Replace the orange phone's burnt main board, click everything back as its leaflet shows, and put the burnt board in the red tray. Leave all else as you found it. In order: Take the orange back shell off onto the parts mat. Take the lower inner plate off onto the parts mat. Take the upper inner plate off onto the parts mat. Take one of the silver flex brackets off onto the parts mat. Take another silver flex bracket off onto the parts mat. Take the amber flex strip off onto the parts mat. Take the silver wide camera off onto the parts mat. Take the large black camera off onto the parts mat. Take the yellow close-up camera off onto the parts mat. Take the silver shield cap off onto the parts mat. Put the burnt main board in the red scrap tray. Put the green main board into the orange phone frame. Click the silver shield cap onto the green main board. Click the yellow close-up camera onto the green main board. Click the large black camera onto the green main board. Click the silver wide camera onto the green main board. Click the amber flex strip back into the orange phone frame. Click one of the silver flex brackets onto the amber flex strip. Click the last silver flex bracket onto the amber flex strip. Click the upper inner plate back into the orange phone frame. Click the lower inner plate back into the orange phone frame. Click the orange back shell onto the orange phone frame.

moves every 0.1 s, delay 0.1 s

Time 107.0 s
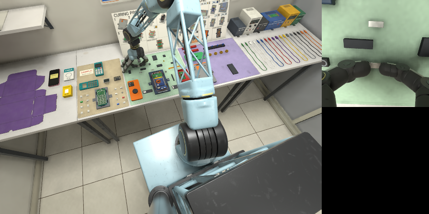C563 R459703447500600500404500472012t500480658i530619662m500516660r470620661e516554386

Rr500494504
Ri500494504r500494504
R501496500r500494504
R502487500
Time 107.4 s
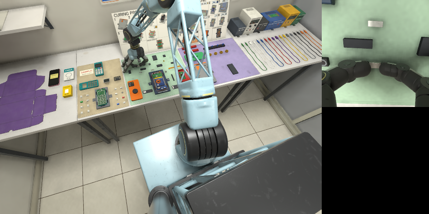C563 R459703447499600500404499472012t500480658i530615664m500516660r470616664e517554386

R510480495
R523478487e518476487
R537483480e526473485
R547491476e529474485
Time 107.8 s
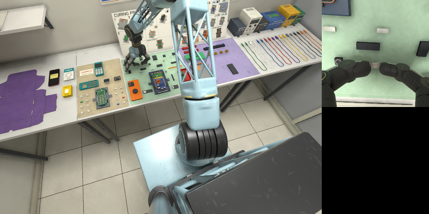C563 R465696444500600500404500472012t500481658i530611667m500516660r470612667e521548383

R549498473e528477485
R550500472e527479485
R549500473e526481485
R547501474e525484486
